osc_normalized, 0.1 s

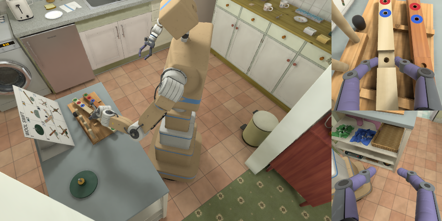R 373 -351 129, 36 68 -64, 88 -47 0, 41, tips 0 -29 146, 0 28 147. L 557 214 38, 63 -28 -72, -41 -91 0, 25, tips 0 21 145, 0 -21 146. Base. Camera -73 858 1100, 12 -59 -80, -98 -22 1

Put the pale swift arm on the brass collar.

[0.002, -0.002, -0.001, 0.000, 0.000, 0.000, 0.34, 0.000, 0.000, 0.000, 0.000, 0.000, 0.000, -0.066, 0.030, 0.059, 0.000, 0.000, -0.038, 0.84, 0.000, 0.000, 0.000, 0.000, 0.006, -0.004, 0.000, 0.000, 0.000]
